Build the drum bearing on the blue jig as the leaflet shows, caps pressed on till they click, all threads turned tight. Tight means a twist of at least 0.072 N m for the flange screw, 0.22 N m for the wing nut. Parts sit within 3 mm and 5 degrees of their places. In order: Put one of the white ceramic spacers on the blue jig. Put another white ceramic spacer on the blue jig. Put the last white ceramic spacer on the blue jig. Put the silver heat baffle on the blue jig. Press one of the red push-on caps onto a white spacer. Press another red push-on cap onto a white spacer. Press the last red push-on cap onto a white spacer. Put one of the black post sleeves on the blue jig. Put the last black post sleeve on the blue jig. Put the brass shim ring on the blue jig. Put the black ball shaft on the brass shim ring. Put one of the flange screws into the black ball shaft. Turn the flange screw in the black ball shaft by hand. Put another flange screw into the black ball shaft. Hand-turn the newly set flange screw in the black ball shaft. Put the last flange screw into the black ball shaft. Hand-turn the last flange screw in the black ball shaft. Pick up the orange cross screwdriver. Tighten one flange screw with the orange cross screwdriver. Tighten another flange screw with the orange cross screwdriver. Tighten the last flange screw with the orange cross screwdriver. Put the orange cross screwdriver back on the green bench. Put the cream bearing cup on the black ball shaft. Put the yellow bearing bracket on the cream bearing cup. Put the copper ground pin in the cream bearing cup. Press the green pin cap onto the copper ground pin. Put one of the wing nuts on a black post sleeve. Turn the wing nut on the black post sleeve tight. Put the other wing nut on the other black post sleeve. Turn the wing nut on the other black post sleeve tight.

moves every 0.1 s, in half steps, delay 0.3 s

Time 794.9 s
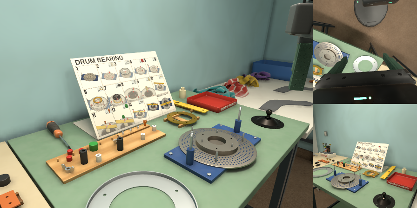C521 R555528318500600500472500404110e626444264

hold
B503498500
B511493500
B521487500
B532480500
B540475500
R497502504 B547471500
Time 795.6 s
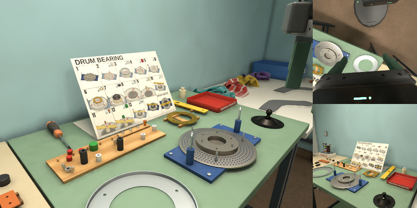C521 R553527321500600500472500404110e625444266

B551468500
B553466500
B553466500
B550468500
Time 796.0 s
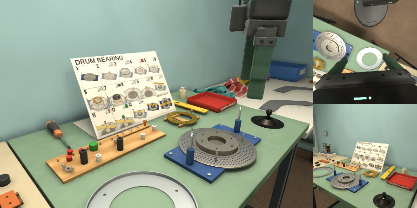C521 R539528337500600500472500404110e611444280

B546471500
B540475500
B531481500
B521487500
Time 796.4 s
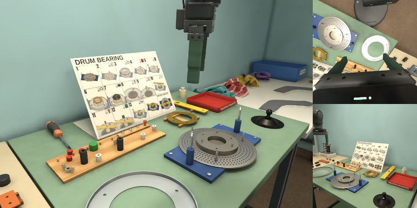C521 R520528358500600500472500404110e593444301

B511493500
hold
hold
hold
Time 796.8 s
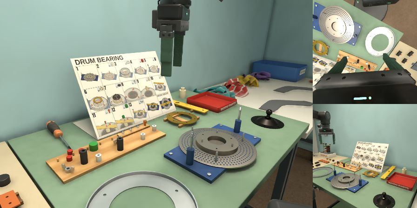C521 R511528368500600500472500404110e582444313

hold
hold
hold
R504500503
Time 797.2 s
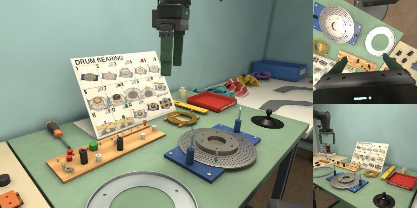C521 R511528368500600500472500404110e582444314

R513508519500506500500
R525518539500510500500
R536526558500514500500
R544530569500518500500
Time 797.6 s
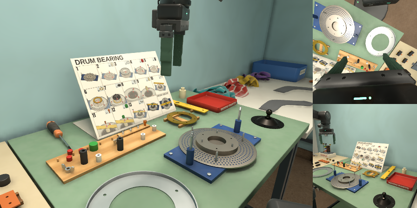C521 R511528369500600500472500404110e582444314

R550536579500522500500
R555540586502524500500
R558540591502524498500
R560540593502524498500
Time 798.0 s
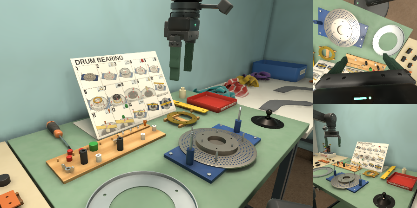C521 R520534383500600499460499408110e579444317

R558542593500524500500
R556540590500524500500
R551536583502522498500
R547532572502520498500
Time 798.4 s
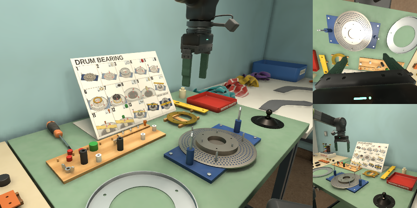C521 R532544403500600499444499417110e573446327

R539526561502516498500
R532520547502512500500
R517510526502508500500
hold
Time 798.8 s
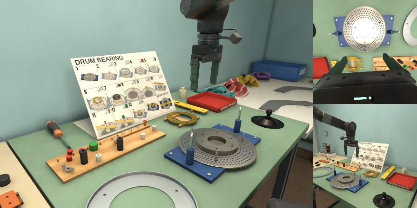C521 R543552420500600499432499427110e569450341

hold
hold
R500500498
hold
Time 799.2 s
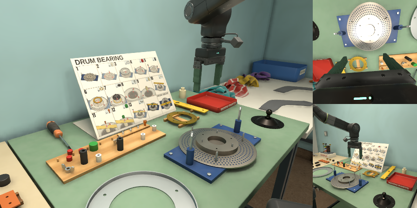C521 R546554425500600500428500430110e569452346

hold
R501498496
hold
hold
hold
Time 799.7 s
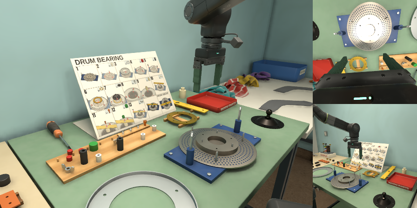C521 R546554425500600500428500430110e569452346

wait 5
R499498496
hold
R501498496
hold
hold
R480510500500500500460
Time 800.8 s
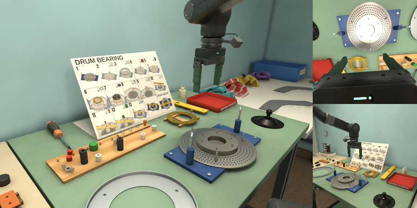C521 R546554425500600500428500430110e569451346

R454524505500500500460
R427538510500500500460
R410548511
R404556512500500500460
R404560512502500500460
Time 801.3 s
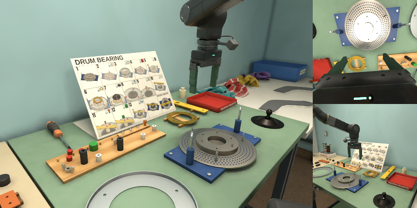C521 R542556426500600500428500430110e566453348

R406566512502500500462
R410568511
R427568510
R444562507
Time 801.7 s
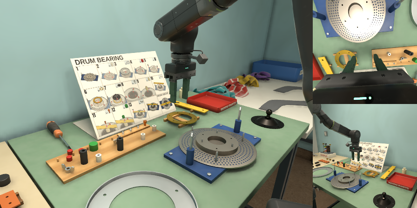C521 R521568429501600500428500430042e553460357

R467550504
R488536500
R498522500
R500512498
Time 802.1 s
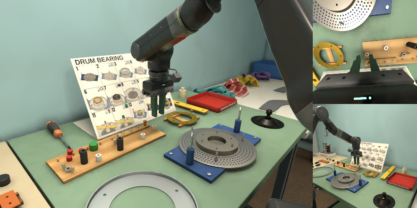C521 R504583432501600500428501430025e540471365

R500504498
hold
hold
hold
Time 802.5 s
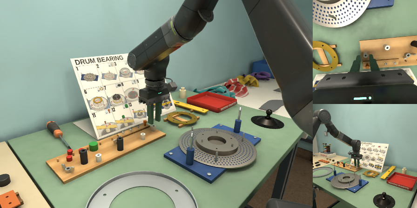C521 R502590432500600500428500430025e538474367

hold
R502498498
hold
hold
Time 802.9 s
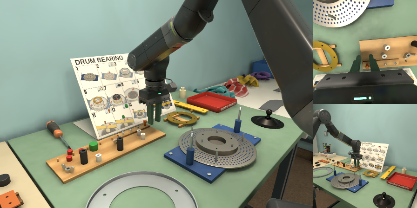C521 R502590432500600500428500430025e537474367

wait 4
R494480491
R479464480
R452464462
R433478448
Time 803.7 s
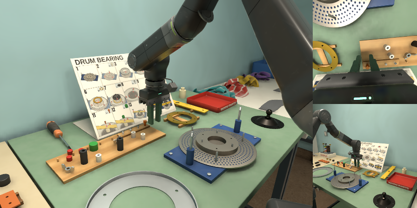C521 R503590432500600500428500430025e538474367

R431498446
R444516455
R467524471
R486524487
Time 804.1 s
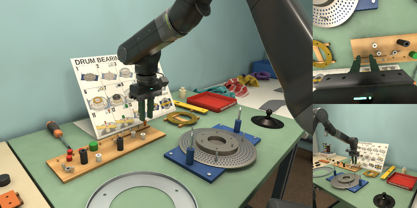C521 R493584425500600500428501430025e535472361

R497518495
R501512496
hold
R502502498
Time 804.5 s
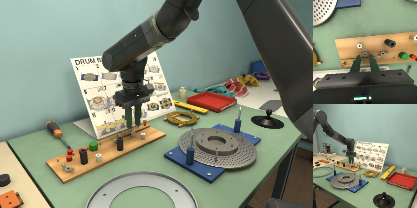C521 R484588418501600500428501430025e530474359

hold
R500498498
hold
hold
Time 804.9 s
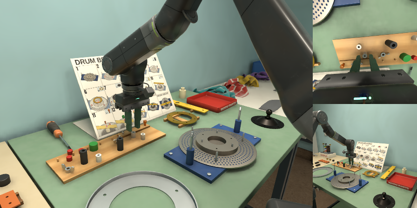C521 R484590418500600500428500430025e529475360

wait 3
R502510498
R502520498
R502522498
R500516498500500502474
R500508498
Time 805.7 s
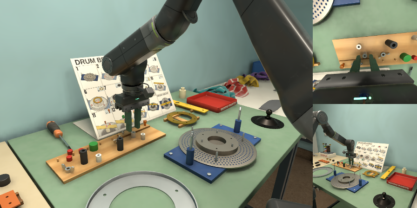C521 R484591418500600500428500430025e529475360

hold
hold
hold
hold
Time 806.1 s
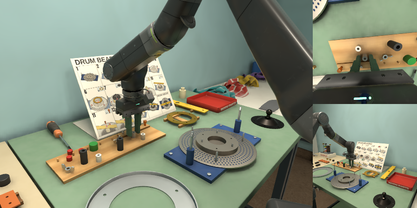C521 R484595418500600500428500430025e527477361

R502494498
R508474500
R520454500
R555444502
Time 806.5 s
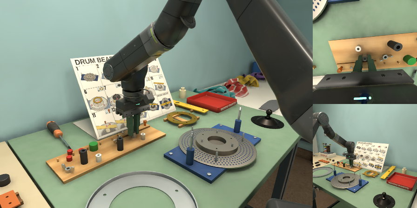C521 R484595418500600500428500430014e527477361

R588446507
R608456509
R616468510
R620478511
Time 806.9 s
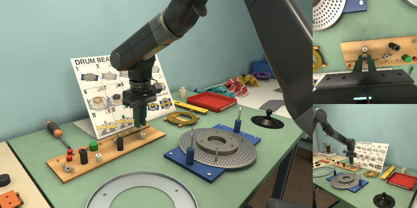C521 R493586419499600500428500430014e533472359

R618486510
R610496509
R597504506
R566514505
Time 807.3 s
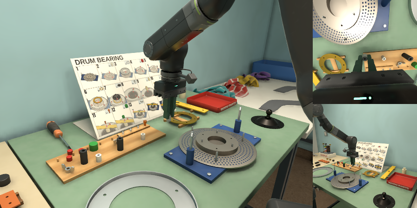C521 R518580422499600500428499430014e548463358

R536520501
R515520499
R504514499
hold
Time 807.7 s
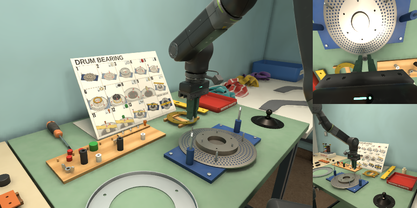C521 R536582423499600500428499430014e557460359

R500502498
hold
hold
hold
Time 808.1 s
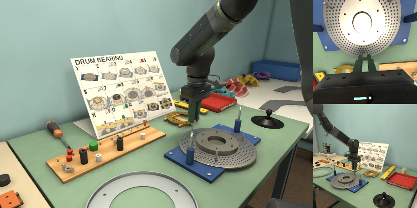C521 R537584424500600500428500430014e557461360

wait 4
R500500498
R498502498
R498508498
R500510498
R503508496
hold
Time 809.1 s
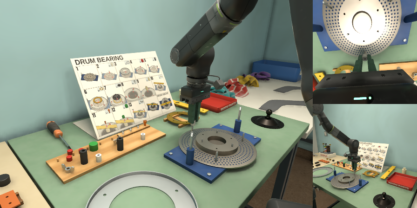C521 R537585424500600500428500430014e557461361

R500498498
hold
hold
hold
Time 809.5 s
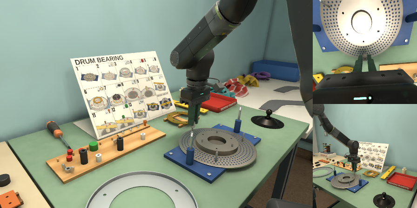C521 R537587423499600500428500430014e556462362

R500514498
R500530498
R500534498
R500526498
R500514498
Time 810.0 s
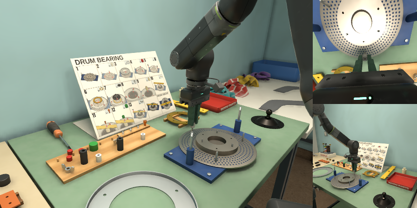C521 R537588424500600500428500430014e556462362

hold
hold
R502500498500500500510
hold
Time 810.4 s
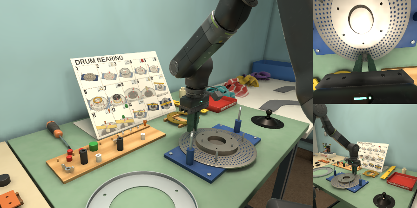C521 R537594424500600500428500430014e554465365

hold
hold
R500498498
hold
R498486498
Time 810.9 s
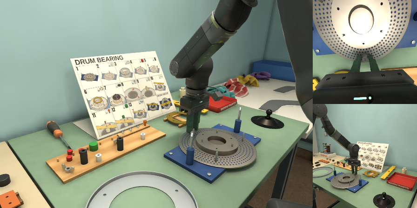C521 R537594424500600500428500430024e554465366

R498464498
R481450492
R452450487
R422460483
R402476481
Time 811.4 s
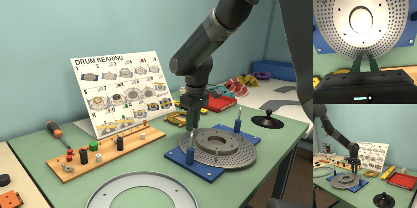C521 R536590424500600500428500430024e555463364

R390490477
R388502477
R397512476
R410520479
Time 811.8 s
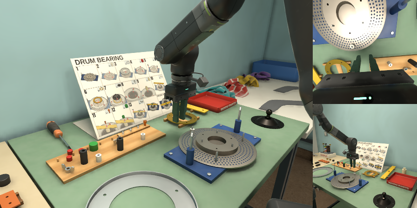C521 R521582421500600500428500430024e550462358

R436524486
R465526491
R487522495
R496516497
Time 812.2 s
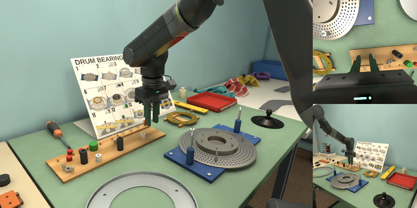C521 R498584416500600500428500430024e538467357

R500510498
hold
hold
hold
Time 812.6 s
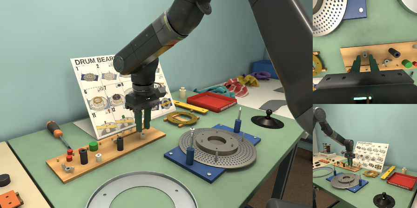C521 R493590415500600500428500430024e534471358

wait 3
R503508496
R503520496
R500522498
R500516498500500500475
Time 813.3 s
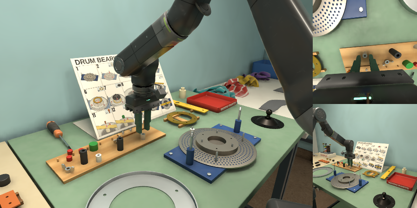C521 R493590415500600500428500430024e534471358

R500508498
hold
hold
hold
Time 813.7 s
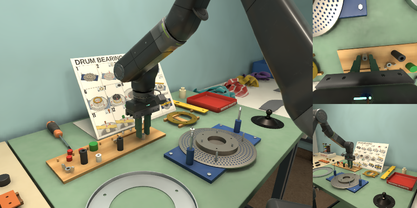C521 R493595415500600500428500430024e532473360

hold
R503494496
R512478492
R528458483502498500500
R553446465502496500500
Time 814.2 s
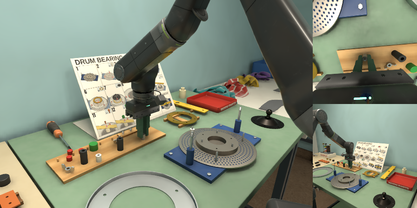C521 R493595415500600500428500430014e532473360

R579446450500496500500
R593454442498496498500
R597462439498496498500
R597472439500496500500
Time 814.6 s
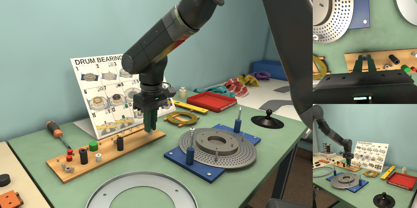C521 R501586410499600501430500429014e538466355

R600478438500496500500
R602484436498496498500
R600492438498496498500
R590504444500496500500
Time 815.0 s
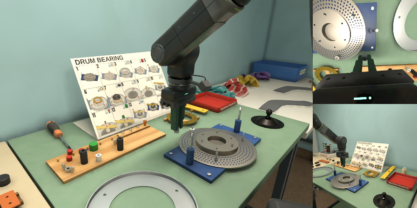C521 R522579397499600500432500427014e554454343

R576516454500496500500
R549524469
R523526484
R507522493
